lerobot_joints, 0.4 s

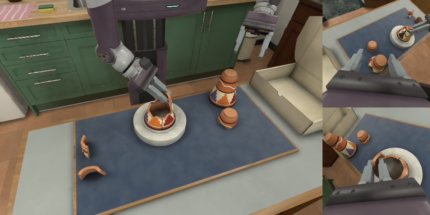R joints -9 35 64 89 128 53 10, 372 2 132, 32 68 -66, 78 -58 -22, 17. L joints 57 -16 94 81 -114 -52 -152, 319 299 234, 56 -45 -69, -62 -79 1, 70. Torso joints 915. Camera 824 -108 561, -68 15 -72, 20 98 1
{"right_j1.pos": -8.8, "right_j2.pos": 34.6, "right_j3.pos": 63.9, "right_j4.pos": 88.6, "right_j5.pos": 128.3, "right_j6.pos": 53.2, "right_j7.pos": 9.9, "right_grip.pos": 18, "left_j1.pos": 57.5, "left_j2.pos": -16.1, "left_j3.pos": 94.1, "left_j4.pos": 80.9, "left_j5.pos": -114.3, "left_j6.pos": -51.7, "left_j7.pos": -152.1, "left_grip.pos": 74, "t1.pos": 915.0}

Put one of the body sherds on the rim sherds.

{"right_j1.pos": -8.7, "right_j2.pos": 37.0, "right_j3.pos": 64.4, "right_j4.pos": 86.4, "right_j5.pos": 128.9, "right_j6.pos": 53.6, "right_j7.pos": 9.1, "right_grip.pos": 0, "left_j1.pos": 57.4, "left_j2.pos": -16.1, "left_j3.pos": 94.1, "left_j4.pos": 80.9, "left_j5.pos": -114.3, "left_j6.pos": -51.7, "left_j7.pos": -152.1, "left_grip.pos": 74, "t1.pos": 915.1}
